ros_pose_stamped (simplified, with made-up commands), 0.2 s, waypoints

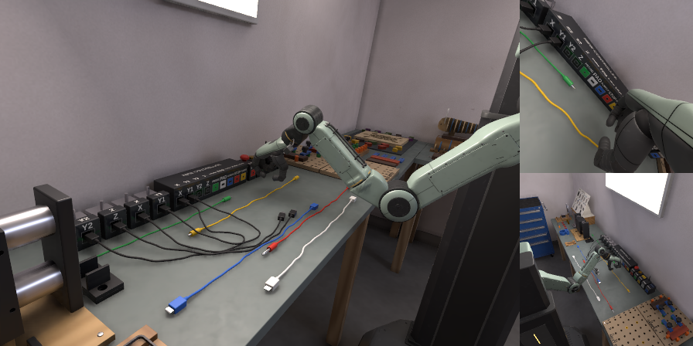R 204 -659 61, -24 -1 -97, 5 -100 0, 12, tips 22 34 129, 24 78 131, 8 52 90, -13 49 80. Base. Camera 1061 -140 425, -79 -52 -33, -57 81 9
pose: {position: {x: 0.2044, y: -0.6587, z: 0.0610}, orientation: {x: 0.992, y: 0.023, z: -0.123, w: 0.003}}
gripper: {position: 0.0123}
thumb: {thumb_x: 0.0225, thumb_y: 0.0340, thumb_z: 0.1286}
index: {index_x: 0.0236, index_y: 0.0784, index_z: 0.1306}
middle: {middle_x: 0.0079, middle_y: 0.0524, middle_z: 0.0896}
ring: {ring_x: -0.0135, ring_y: 0.0485, ring_z: 0.0796}
base: {forward: 0.0000, left: 0.0000, turn_left: 0.000}

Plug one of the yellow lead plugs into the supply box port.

pose: {position: {x: 0.2032, y: -0.6592, z: 0.0612}, orientation: {x: 0.992, y: 0.030, z: -0.121, w: 0.006}}
gripper: {position: 0.0127}
thumb: {thumb_x: 0.0222, thumb_y: 0.0331, thumb_z: 0.1285}
index: {index_x: 0.0234, index_y: 0.0782, index_z: 0.1305}
middle: {middle_x: 0.0079, middle_y: 0.0525, middle_z: 0.0900}
ring: {ring_x: -0.0135, ring_y: 0.0485, ring_z: 0.0800}
base: {forward: -0.0532, left: 0.0000, turn_left: 0.001}
